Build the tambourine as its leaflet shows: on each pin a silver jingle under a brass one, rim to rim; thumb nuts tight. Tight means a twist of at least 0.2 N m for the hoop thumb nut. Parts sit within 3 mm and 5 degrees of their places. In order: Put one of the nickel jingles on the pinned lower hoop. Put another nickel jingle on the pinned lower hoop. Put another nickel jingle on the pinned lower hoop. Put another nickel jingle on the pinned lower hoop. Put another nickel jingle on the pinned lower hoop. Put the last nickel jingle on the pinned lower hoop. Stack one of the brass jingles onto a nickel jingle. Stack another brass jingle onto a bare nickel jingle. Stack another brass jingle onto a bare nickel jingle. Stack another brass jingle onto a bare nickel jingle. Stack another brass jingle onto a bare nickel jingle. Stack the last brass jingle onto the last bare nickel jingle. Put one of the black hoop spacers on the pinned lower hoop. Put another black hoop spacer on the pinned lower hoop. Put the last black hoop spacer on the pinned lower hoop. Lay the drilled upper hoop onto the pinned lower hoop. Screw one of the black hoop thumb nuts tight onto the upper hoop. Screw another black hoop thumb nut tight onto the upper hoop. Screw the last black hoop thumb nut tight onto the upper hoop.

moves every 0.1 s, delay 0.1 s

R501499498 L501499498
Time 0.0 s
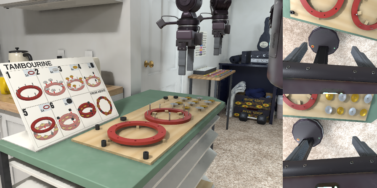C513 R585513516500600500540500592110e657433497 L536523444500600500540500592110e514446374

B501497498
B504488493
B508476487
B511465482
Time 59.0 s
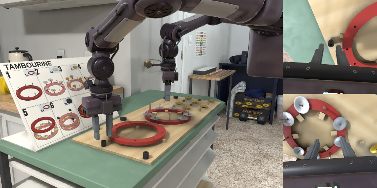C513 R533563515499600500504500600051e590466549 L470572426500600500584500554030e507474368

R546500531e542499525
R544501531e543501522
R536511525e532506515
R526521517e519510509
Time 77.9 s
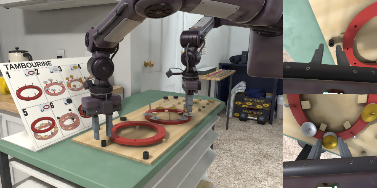C513 R551571496500600500505500600039e590469550 L470572426500600500584500554030e507474368

R502510500
R501509500
R501505500
hold
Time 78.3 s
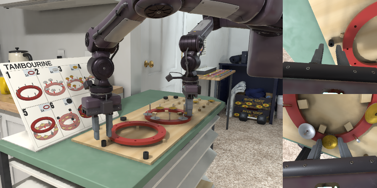C513 R551575495500600500504500600039e589472549 L470572426500600500584500554030e507474368

hold
hold
R501499501500500500515
R501499501500500500512
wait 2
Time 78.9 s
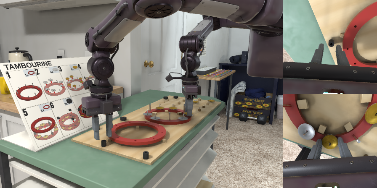C513 R551575496500600500504500600039e589472549 L470572426500600500584500554030e507474368

hold
hold
R502495500
R501488500
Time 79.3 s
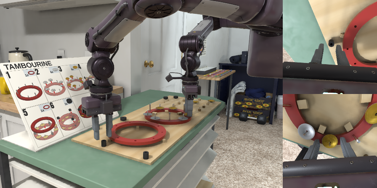C513 R551575496500600500504500600051e589472549 L470572426500600500584500554030e507474368

R503478505
R506470514
R511474526e527482516
R515487540e535489520
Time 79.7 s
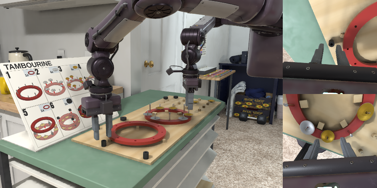C513 R552566498500600500504500600051e594467552 L470572426500600500584500554030e507474368

R518497548e540496521
R518500550
R518500549
R518500549
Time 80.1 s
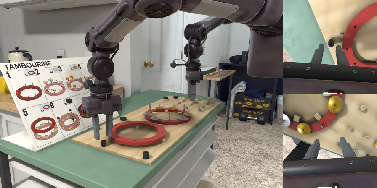C513 R559563518500600500504500600051e612464561 L470572426500600500584500554030e507474368

R518499549
R518499549e536501506
R518500549e534500504
R517500548
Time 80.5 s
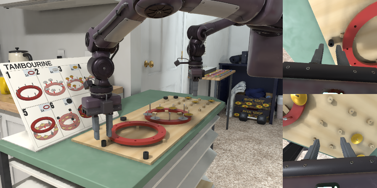C513 R567563539500600500504500600051e630466565 L470572426500600500584500554030e507474368

R515507541
R512518530
R507522518
R503520507
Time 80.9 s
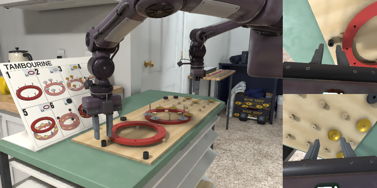C513 R573567557500600499504501600051e641469566 L470572426500600500584500554030e507474368

R501514500
R501506499
hold
hold
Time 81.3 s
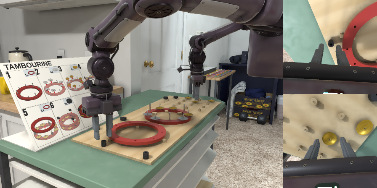C513 R574573559500600500504500600051e640471566 L470572426500600500584500554030e507474368

hold
R500504499
R500508499e496509501
R501510499e497512501
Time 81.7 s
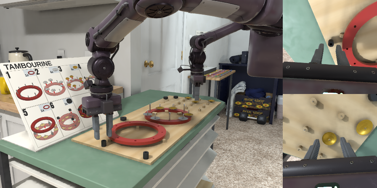C513 R574574559500600500504500600051e640471566 L470572426500600500584500554030e507474368

R502510499
R501506499
hold
hold
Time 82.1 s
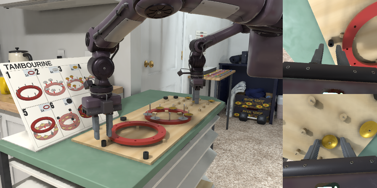C513 R574578559500600500504500600051e639475567 L470572426500600500584500554030e507474368

R501499500500500500482
hold
hold
hold
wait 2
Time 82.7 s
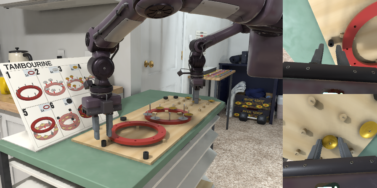C513 R574578559500600500504500600039e639475567 L470572426500600500584500554030e507474368

R501498499
R501491499
R501482499500500501490
R499469496
R497462489
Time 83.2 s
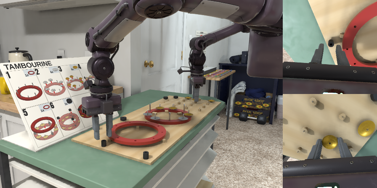C513 R574574559500600500504500600039e641474567 L470572426500600500584500554030e507474368

R491472473500500499500
R485488458
R482497452e462493498
R481500451e459493496
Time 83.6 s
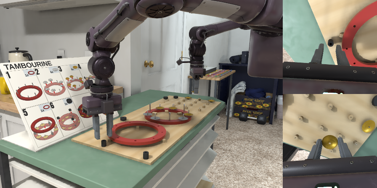C513 R570563548500600500504500600039e637470566 L470571426500600500584500554030e507474368

R482499451e459496494
R483499450e457499491
R483500451e454494486
R482500451e453488481
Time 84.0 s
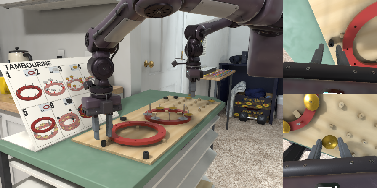C513 R561563527500600500504500600039e619468564 L470572426500600500584500554030e507474368

R482499452e454493478
R482499452e456500476
R482499451e458503474
R483500452e461504472
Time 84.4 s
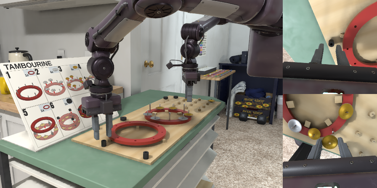C513 R552563505500600500504500600039e598465555 L470572426500600500584500554030e507474368

R484504456
R486508461
R492512475
R497514490
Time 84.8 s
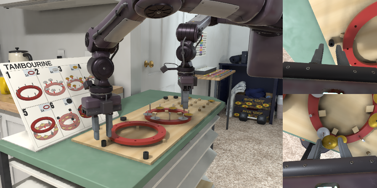C513 R544565485501600500504500600039e582468542 L470572426500600500584500554030e507474368

R500509499
hold
R502500500
hold
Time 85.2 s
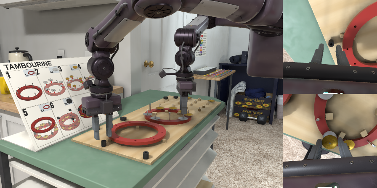C513 R543569483500600500504500600039e580471540 L470572426500600500584500554030e507474368

hold
hold
R502502501
R502505501
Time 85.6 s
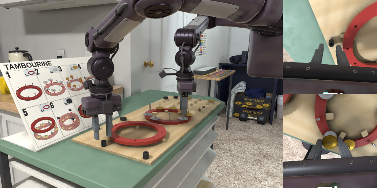C513 R543569483500600500504500600039e580471540 L470572426500600500584500554030e507474368

R501507500
R501509500
R501509500
R501508501
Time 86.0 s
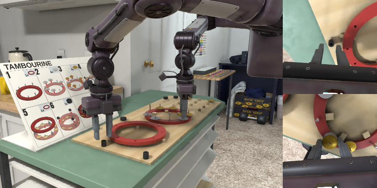C513 R543572483500600500504500600039e579473539 L470572426500600500584500554030e507474368

R502505500
R502502500
hold
hold
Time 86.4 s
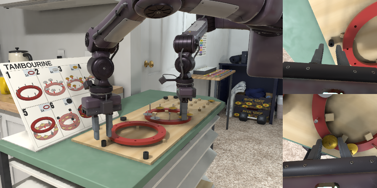C513 R543575483500600500504500600039e579475539 L470572426500600500584500554030e507474368

R501499501500500500515
R501499501500500500512
hold
hold
hold
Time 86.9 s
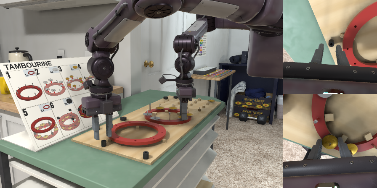C513 R543575483500600500504500600039e579475539 L470572426500600500584500554030e507474368

hold
R502498500
R502490500e500492499
R502481502
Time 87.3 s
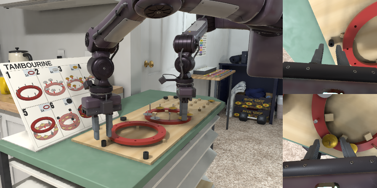C513 R543575483500600500504500600051e579474539 L470572426500600500584500554030e507474368

R508474510
R515471521
R523481534
R529494543e538493531
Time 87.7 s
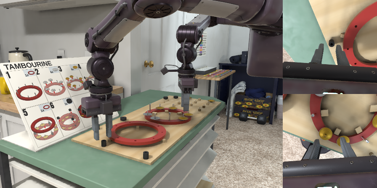C513 R546564487500600500504500600051e584468544 L470572426500600500584500554030e507473368

R531500546e542495529
R531499546
R531499545
R531500545
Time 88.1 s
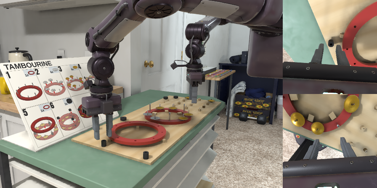C513 R559563507500600500504500600051e604465558 L470572426500600500584500554030e507474368

R531500546e553502516
R531500546e555502512
R531500546e557506508
R531500546e555509503
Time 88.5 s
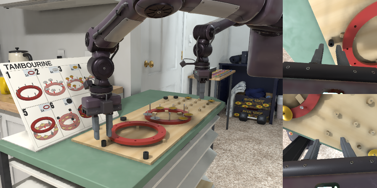C513 R572563527500600500504500600051e629467565 L470572426500600500584500554030e507474368

R531499545e553511499
R531499545e549512495
R531500546e544513492
R529502544
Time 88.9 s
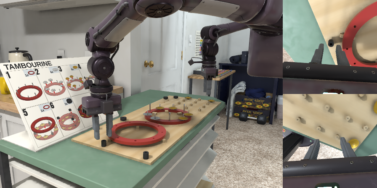C513 R586563547500600499504501600051e654472564 L470572426500600500584500554030e507474368

R523511535
R517520525501500500500
R509522513
R503519504
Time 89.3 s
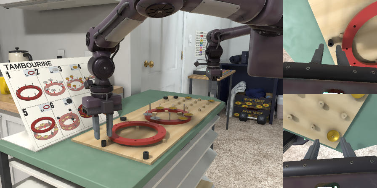C513 R596568563500600500504500600051e667478561 L470571426500600500584500554030e507474369

R500511500
hold
hold
hold
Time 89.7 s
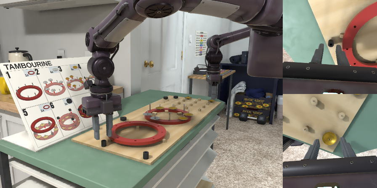C513 R597573564500600500504500600051e666478561 L470572426500600500584500554030e507474369

R501499499
hold
R501502499
R500506499
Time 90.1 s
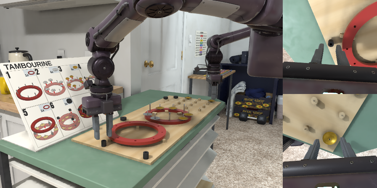C513 R597573564500600500504500600051e666478561 L470572426500600500584500554030e507474369

R500509500
R500510500
R501508499
R501504499
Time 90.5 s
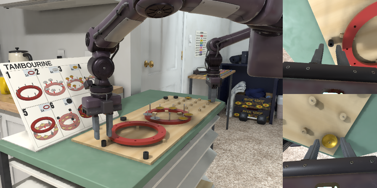C513 R597578564500600500504500600051e664478562 L470572426500600500584500554030e507474369

hold
hold
R501499500500500500482
hold
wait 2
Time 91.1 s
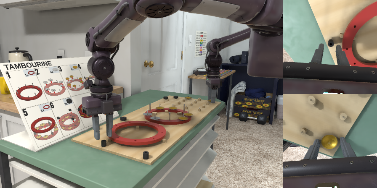C513 R597578564500600500504500600051e664478562 L470572426500600500584500554030e507474369

hold
hold
R501495499
R501487499
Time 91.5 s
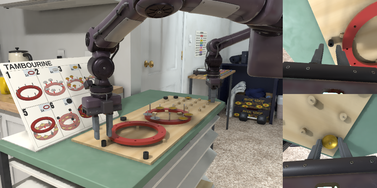C513 R597578564500600500504500600039e664478562 L470572426500600500584500554030e507474369

R499476498500500500490
R496463495
R489465486
R476480474
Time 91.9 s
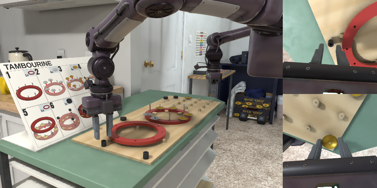C513 R596568563500600500504500600039e667478561 L470572426500600500584500554030e507474369

R466493466
R463498463
R464499462
R465499463
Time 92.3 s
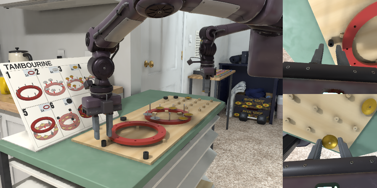C513 R583563550501600500504500600039e651473565 L470572426500600500584500554030e507474369

R466499463
R465499463
R464500463e444489490
R464500463e445485485
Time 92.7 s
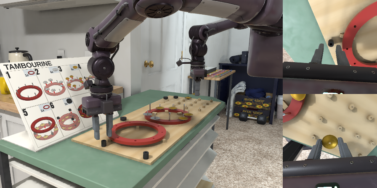C513 R566563534501600500504500600039e628470566 L470572426500600500584500554030e507474368

R465499464e449491482
R465499464e452498480
R465499464e454501477
R465499464e457503475
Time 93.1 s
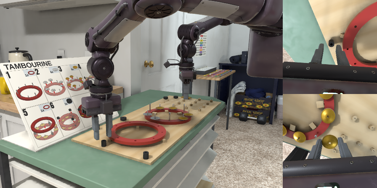C513 R550563518501600500504500600039e605466558 L470572426500600500584500554030e507474368

R465499464e459504472
R465499464e462502469
R466499465
R466499465
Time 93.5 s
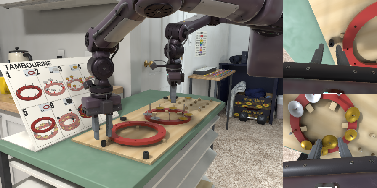C513 R533563502501600500504500600039e586467546 L470572426500600500584500554030e507474368

R467502466
R469506468
R477510476
R489513488
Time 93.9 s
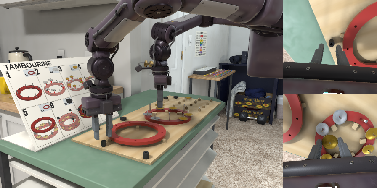C513 R518564487501600500504500600039e573470530 L470572426500600500584500554030e507474368

R497511497
R501505500
hold
hold
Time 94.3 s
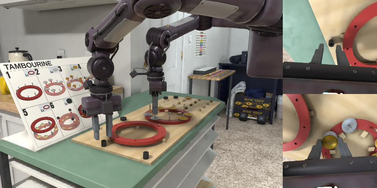C513 R514569484500600500504500600039e570473526 L470572426500600500584500554030e507474368

hold
R502503501e499499498
R502506501
R502508500
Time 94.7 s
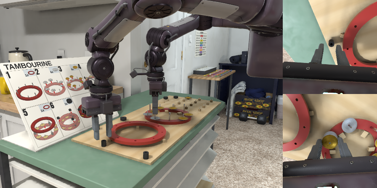C513 R514569484500600500504500600039e570473525 L470572426500600500584500554030e507474368

R502509501
R502509501
R502508500
R501505500
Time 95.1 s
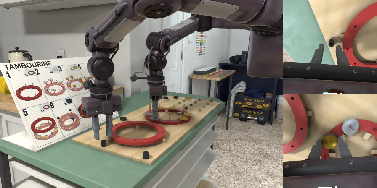C513 R515573484500600500504500600039e570475525 L470572426500600500584500554030e507474368

hold
hold
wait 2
R502499501
hold
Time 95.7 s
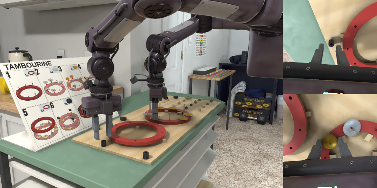C513 R514575484500600500504500600039e569476525 L470572426500600500584500554030e507474368

hold
hold
R502499500500500500515
R502499500500500500512
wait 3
